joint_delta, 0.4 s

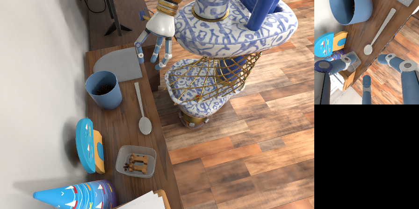R joints -35 6 3 143 6 -2 -147, 377 251 211, 42 34 -84, -90 8 -42, 49, tips 0 -33 147, 28 16 147, -28 17 147. Torso joints 376. Camera 441 669 633, -9 -50 -86, -97 24 -4

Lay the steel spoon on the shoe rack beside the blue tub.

done
